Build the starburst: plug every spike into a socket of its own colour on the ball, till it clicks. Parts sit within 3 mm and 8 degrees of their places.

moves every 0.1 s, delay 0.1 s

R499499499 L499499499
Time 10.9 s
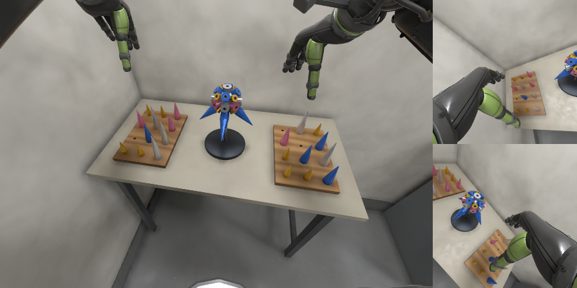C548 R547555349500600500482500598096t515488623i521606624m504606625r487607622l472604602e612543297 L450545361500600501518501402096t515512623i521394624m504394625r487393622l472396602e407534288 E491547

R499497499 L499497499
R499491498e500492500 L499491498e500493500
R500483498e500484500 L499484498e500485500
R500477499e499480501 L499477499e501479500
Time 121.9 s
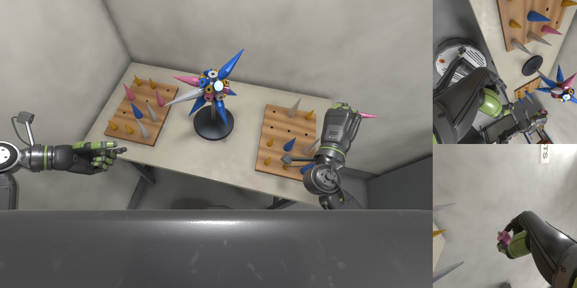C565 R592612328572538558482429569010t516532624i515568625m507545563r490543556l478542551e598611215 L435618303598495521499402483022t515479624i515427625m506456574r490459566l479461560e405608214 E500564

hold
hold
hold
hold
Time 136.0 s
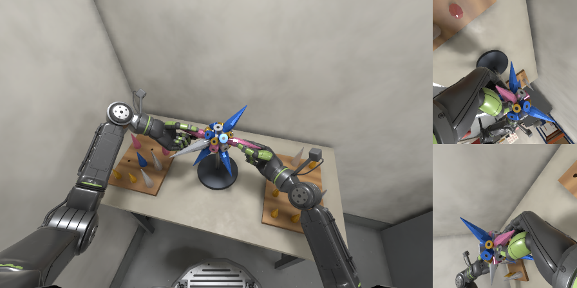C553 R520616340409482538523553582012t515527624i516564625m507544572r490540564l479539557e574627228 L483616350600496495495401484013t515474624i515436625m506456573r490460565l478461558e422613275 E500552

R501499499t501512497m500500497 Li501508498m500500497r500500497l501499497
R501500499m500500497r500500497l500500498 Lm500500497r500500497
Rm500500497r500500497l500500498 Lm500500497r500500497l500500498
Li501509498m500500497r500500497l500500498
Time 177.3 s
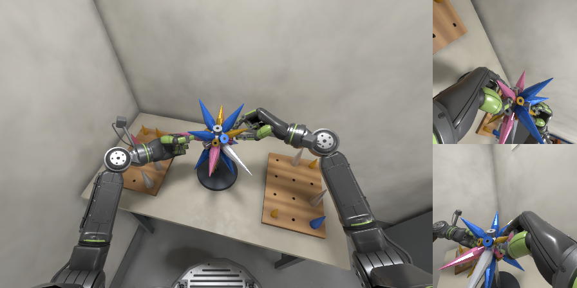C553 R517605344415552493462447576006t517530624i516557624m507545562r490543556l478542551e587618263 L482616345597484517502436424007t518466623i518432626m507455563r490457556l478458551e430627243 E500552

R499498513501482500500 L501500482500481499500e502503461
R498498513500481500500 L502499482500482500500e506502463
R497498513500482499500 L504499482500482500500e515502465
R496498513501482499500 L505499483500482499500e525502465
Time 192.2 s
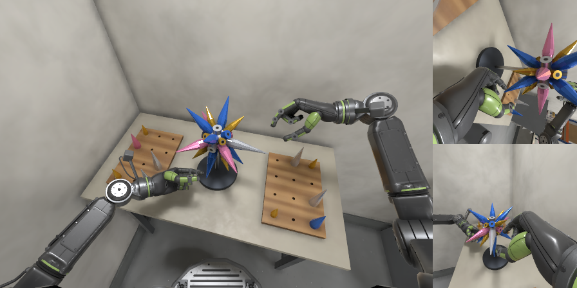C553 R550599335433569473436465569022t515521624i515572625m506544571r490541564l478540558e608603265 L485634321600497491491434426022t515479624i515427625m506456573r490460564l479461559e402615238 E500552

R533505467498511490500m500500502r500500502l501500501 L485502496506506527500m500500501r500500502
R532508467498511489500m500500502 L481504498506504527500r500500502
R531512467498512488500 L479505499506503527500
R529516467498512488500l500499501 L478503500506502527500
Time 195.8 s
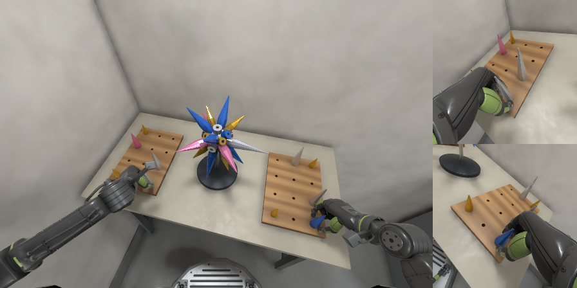C553 R581657296478597496482500598015t515526624i516568625m506543574r490540566l478539560e604604200 L439657329526594522565500424013t515473625i515433626m506457574r490460566l479461560e391605242 E500552

Rt500498500i500495500 Lt500496499i500504499l500500499
Rt500501500i500498500 Lt501492497i501509497m500500498r500500498l500500498
Rt500507498i500494498m500500499r500500499l501500499 Lt501487496i502513496m500500497r500500497l501500497
R500498500t501513497i501491497m500500497r500500497l501500497 L499498501m500500497
R500491500t501514497i501489497e499500500 L499490501t501486496m500500497r500500497l501499497
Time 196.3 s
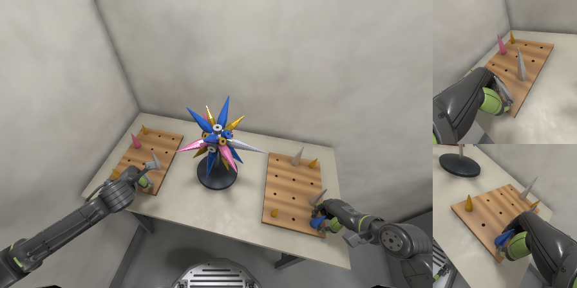C553 R581657296478598496482500598013t515526624i515565625m506544573r490540566l479539559e604604200 L438657329526594522565500424011t515471624i516435625m506456572r490460564l479461558e391605242 E500552

R499482501m500500497r500500497l501500497 L500479501500500499500m500500497r500500497
R496470504501500503500i502488497m500500497r500500497l501501497 L504467504498500494500i501513496m500500497l500500498
R492461508502500506500m500500497 L508460508495500489500m500500497r500500497l500500498
R485458515504500510500i502488496m500500497r500500497l500500498 L513460513493500482500e493487518
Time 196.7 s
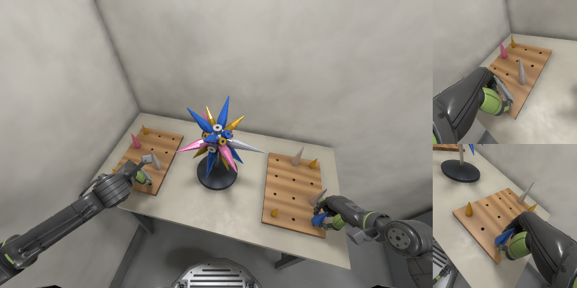C553 R580647297475597497482498598011t515528624i516565625m506544570r490540562l479539555e607602201 L440646330531593521565495425010t515471624i515435625m506456568r490460561l479460555e388601246 E500552

R477458521506500515500m500500497r500500497l500500498 L517465516491500477500t501487497m500500497r500499497l500499498
R472459524506500517500 L517467517490501475500
R470460525506500517500m500500497r500501497l500501498 L518468517490501474500m500500497l500499498
R467463526506500516500 L519470516490500474500m500499498r499499498
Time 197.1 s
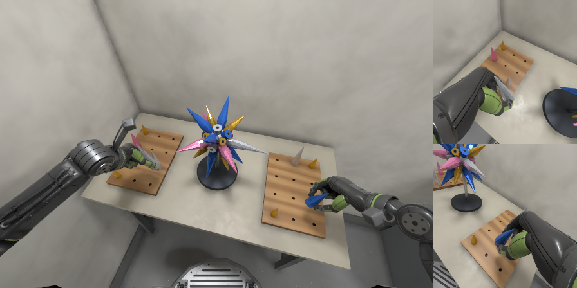C553 R570631305458591503484489598011t515528624i516564625m506544566r490540559l479540553e608604207 L447632336557581511560468426011t515471624i515435625m506456565r490459558l479459553e387598252 E500552

R465466527506500515500 L520474516490500474500
R463469528506501513500m500501498r500501499l500501499 L520480516490501474500
R461471528505501512500e484521537 L520487516491501474500
R460472527505500512500e480521539 L519494515491500474500
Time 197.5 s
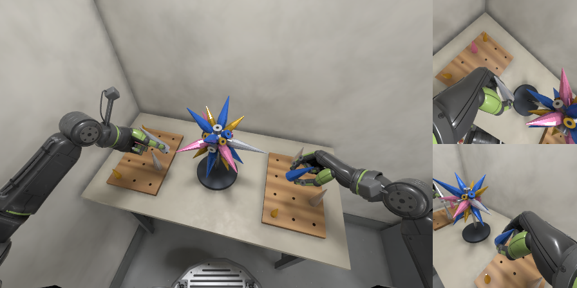C553 R552615318437577511489476596012t515528624i516564625m506544563r490541557l478541551e603614224 L457619344587549499536434434011t515471624i515435625m506455563r490458556l478459551e394601261 E500552

R460473527505500511500r499501499l500501500e477519540 L520499515490500474500
R460473527504500511500e473517541 L521501515490500475500
R460474527504500510500 L521501514491500475500
R463478524504500509500 L520501512492500477500
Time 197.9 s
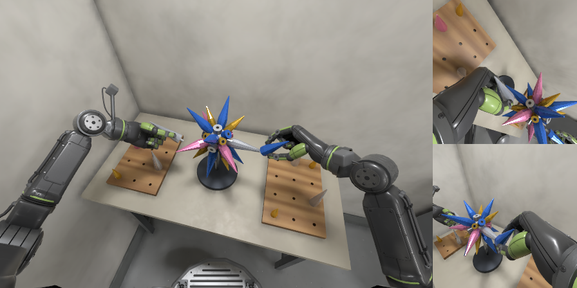C553 R534602331425564515493469595012t515528624i516564625m506545563r490542556l478542551e592621242 L467617351599511495506417445011t515471624i515435625m506455563r490458556l478459551e404608266 E500552

R469483519503500508500 L519501509493500481500
R477492513502500505500 L518500504495500487500
R485499507502501503500 L515500500497500493500
R493500502 L509500498499499497500
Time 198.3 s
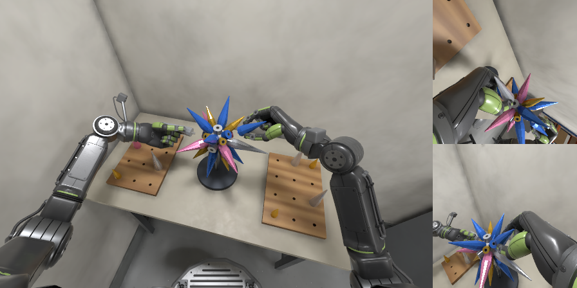C553 R522597338419557517496466594012t515528624i516564625m506545563r490542556l478542551e584623250 L474617354599486495485413452011t515471624i515435625m506455563r490458556l478459551e412611268 E500552

hold
L500498499500500500500
hold
hold
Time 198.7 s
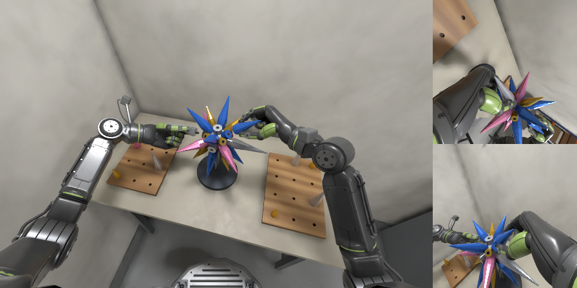C553 R520597339419555518497464593012t515528624i516564625m506545563r490542556l478542551e582624250 L476617354598483495483413453011t515471624i515435625m506455563r490458556l478459551e413612268 E500552

hold
hold
R501499498
R502499498 L501499498
R501499498
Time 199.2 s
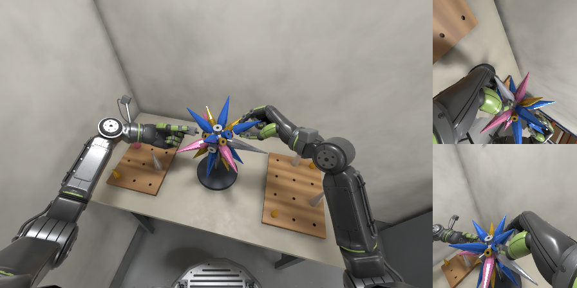C553 R520597339419555518497465593012t515528624i516564625m506545563r490542556l478542551e582624250 L476617354598483495483413453011t515471624i515435625m506455563r490458556l478459551e413612268 E500552

hold
hold
hold
R496503499500500499500 L504497496
R493507499499499499500 L508495494500500499500
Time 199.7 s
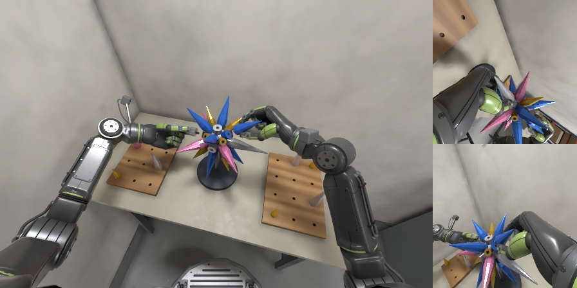C553 R520597339419555519497464593012t515528624i516564625m506545563r490542556l478542551e582624249 L477617354598483495483413453011t515471624i515435625m506455563r490458556l478459551e413612268 E500552

R493507500499499499500 L509496495
R494504500 L507498496t500487496m500500499r500499499
R495503501 L506499497
R496504501 L506499497
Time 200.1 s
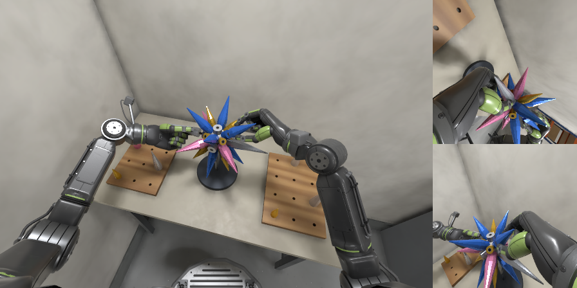C553 R517601339419557517496466594012t515528624i516564625m506545563r490542556l478542551e580625250 L480616352598482495482413453011t514471624i515435625m506455563r490458556l478459551e414613267 E500552

R496504501 L507499496
R496503500 L506499496
R498502499 L504498497
R500500499
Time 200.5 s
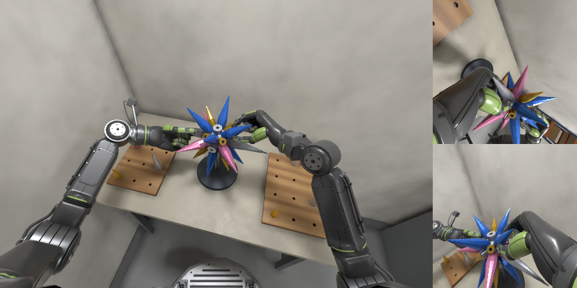C553 R515602340419557517496465594012t515528624i516565625m506545563r490542556l478542551e579625249 L482616351598482496482413453011t514471624i515435625m506455562r490458556l478459551e414614267 E500552

L501499499
hold
R500499499t502516496i501485496 Lt502483495i503516495m500500501r500499500
R498501500t504527490i504475490m500500501r500500501l501499501 L503499498t503473490i505526490r500500501
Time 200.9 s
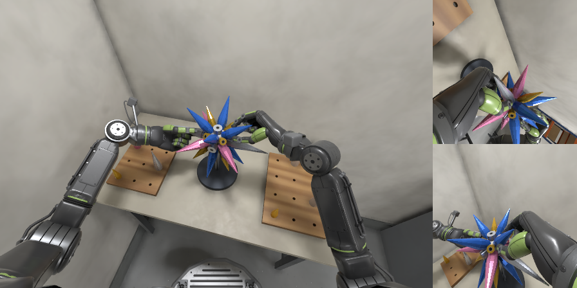C553 R515603340419557517496465594012t515528624i515565625m506545563r490542556l478542551e579625249 L483616351598482495482413453011t514471624i515435625m506455563r490457556l478459551e415614267 E500552

R496504500t505533486i506469486 L506499497t504466485i506532485
R495505501t504533486i506468486r500501500 L508499495i504533485
R492507502500500500500t504534486i505467485m500500499l500500499 L511499495r500499499
R490510502r500501499 L515499494m500500499
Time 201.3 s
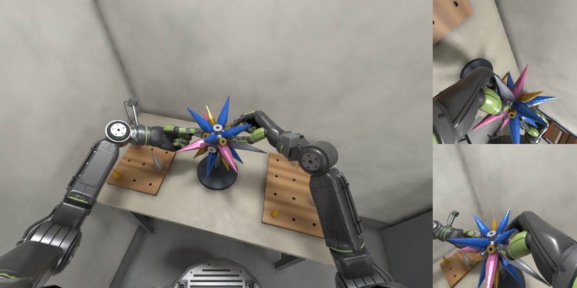C553 R514603341419556518496464593011t516528624i515563625m506545563r490543557l478541552e578625250 L483616352598482497483414453009t514470624i517435625m506455563r490457556l478459551e415614267 E500552

R489513503 L517499493t505467486
R488513503 L517500492
R489512502 L517500493
R493507500 L511500495
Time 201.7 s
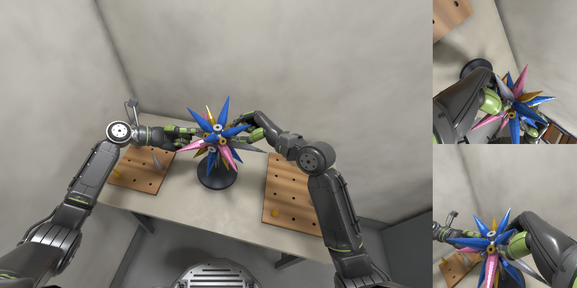C553 R514604341419556519497464593011t516527624i515563624m506545562r490543556l478541551e578626250 L483616352598483498484414452009t515470623i517435625m506455562r490457556l478459551e415614267 E500552

R497503499 L506499498
R497502499 L505499498
hold
hold
R499500498 L502499498
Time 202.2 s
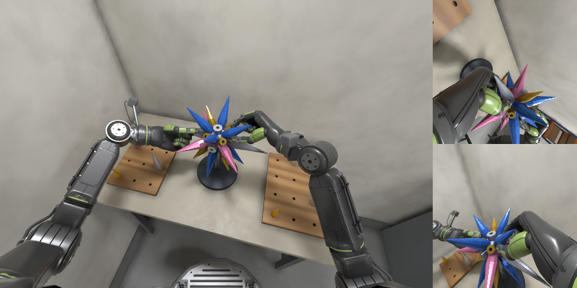C553 R514603341419556518496465594011t516527624i515563625m506545562r490543556l478541551e578625250 L483616352598482496482414453009t514470624i516435625m506455562r490457556l478459551e415614267 E500552

R501498497 L499499499
R503497497 L497499500
R503496497 L496499500
R503495497
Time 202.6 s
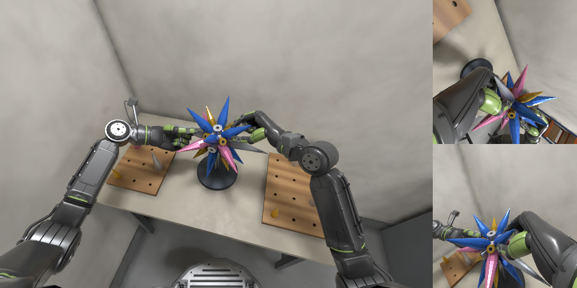C553 R515603340419557518496465594010t516529624i515564625m506545562r490543556l478541551e579625249 L483616351598482495482414453010t513470624i516435625m506455562r490457556l478459551e415614266 E500552

hold
R503496498t504533486i507466484
hold
Rt504532486i507467484
R502497501500496500500t503531487i506468485 L497500496500496500500t507468487i505531486
R502499504500491500500 L497500492500491501500
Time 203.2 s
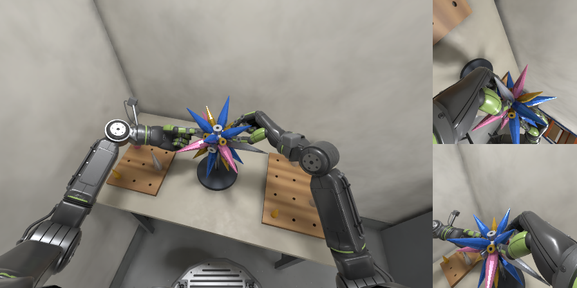C553 R515603340419557515494466594011t516528624i515564625m506545562r490543556l478541551e580625250 L483616351598482497483414453009t514469624i516435625m506455562r490457556l478459551e414614265 E500552

R503499507500487500500t503531487i506470486 L497500487499486501500t506470487i505531486
R503498509500484500500e516486527 L497501483499484500500
R503498511501482500500i505473488 L498501482499483500500
R503499512501482500500 L499501482499482500500t505471488i505530487
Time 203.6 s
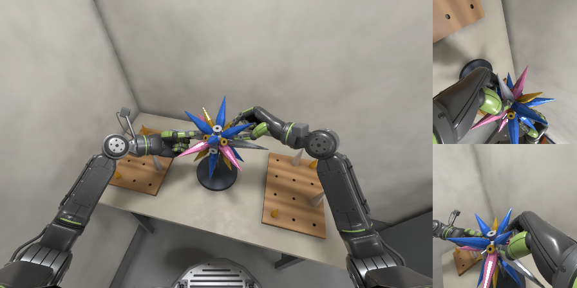C553 R515603343418556496473466590012t517526625i516561624m506545562r490543556l478541551e586620261 L482616347596482520495413450009t514469624i516435625m506455562r490457556l478459551e412618253 E500552

R503499512500482500500 L500500481499482500500
R501498511500482500500 L501500481499482500500
R500498512500483500500 L502500482500482500500
R499498512501483500500 L503500482500482500500
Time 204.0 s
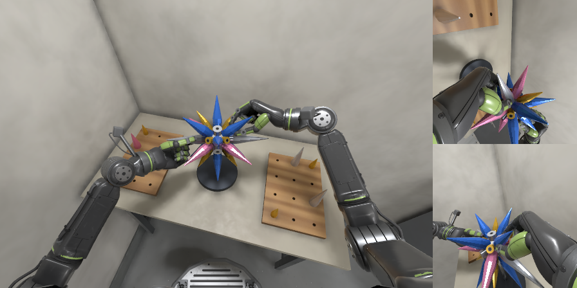C553 R515603346421556477452466581012t517526625i516561624m506545562r490543556l478541551e586615271 L482616342589482542507414450009t514469624i515434625m506455562r490457556l478459551e414622241 E500552

R498498511501482500500 L504500482499482500500
R498498510500483500500 L505500483499483499500
R497498509500485500500 L505500485499485499500e537506471
R497498508501488500500 L504500488499487500500e525502479
